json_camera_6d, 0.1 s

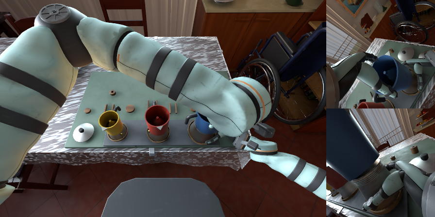R 160 76 540, -97 13 19, -1 -85 52, 81, tips 13 -17 100, 18 95 100, 4 96 102. L 146 6 411, 0 50 87, -26 84 -48, 81, tips 14 12 103, 17 -93 101, 4 -92 103. Head 0 49. Camera 1319, 0 -52 -85
{"right": {"position": [0.160, 0.076, 0.540], "rotation": [-0.229, -0.508, -0.830, -0.007, -0.852, 0.523], "gripper": 0.081, "thumb": [0.013, -0.017, 0.100], "index": [0.018, 0.095, 0.100], "middle": [0.004, 0.096, 0.102]}, "left": {"position": [0.146, 0.006, 0.411], "rotation": [0.966, 0.221, -0.131, -0.257, 0.838, -0.482], "gripper": 0.081, "thumb": [0.014, 0.012, 0.103], "index": [0.017, -0.093, 0.101], "middle": [0.004, -0.092, 0.103]}, "head": [0.001, 0.856]}

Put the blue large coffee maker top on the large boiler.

{"right": {"position": [0.160, 0.076, 0.540], "rotation": [-0.230, -0.508, -0.830, -0.007, -0.852, 0.524], "gripper": 0.080, "thumb": [0.013, -0.017, 0.100], "index": [0.018, 0.095, 0.100], "middle": [0.004, 0.096, 0.102]}, "left": {"position": [0.146, 0.008, 0.415], "rotation": [0.966, 0.224, -0.125, -0.257, 0.839, -0.480], "gripper": 0.077, "thumb": [0.011, -0.005, 0.105], "index": [0.017, -0.070, 0.106], "middle": [0.004, -0.081, 0.104]}, "head": [0.001, 0.856]}
